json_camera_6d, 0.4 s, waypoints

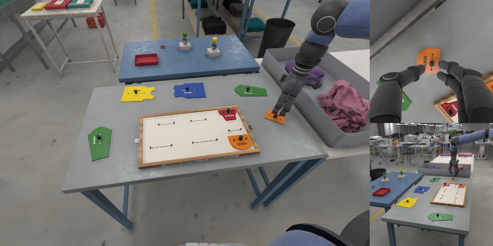R 419 -69 769, 0 66 75, -50 65 -57, 28, tips 0 -26 176, 15 25 178, -15 24 178. Base. Camera 605, -1 -66 -75
{"arm": {"position": [0.419, -0.069, 0.769], "rotation": [0.867, 0.372, -0.331, -0.498, 0.653, -0.571], "gripper": 0.028, "thumb": [0.000, -0.026, 0.176], "index": [0.015, 0.025, 0.178], "middle": [-0.015, 0.024, 0.178]}, "base": [0.000, 0.000, 0.000]}

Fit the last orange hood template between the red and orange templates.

{"arm": {"position": [0.421, -0.066, 0.776], "rotation": [0.863, 0.377, -0.337, -0.506, 0.654, -0.562], "gripper": 0.028, "thumb": [0.000, -0.026, 0.176], "index": [0.015, 0.025, 0.178], "middle": [-0.015, 0.024, 0.178]}, "base": [0.000, 0.000, 0.000]}
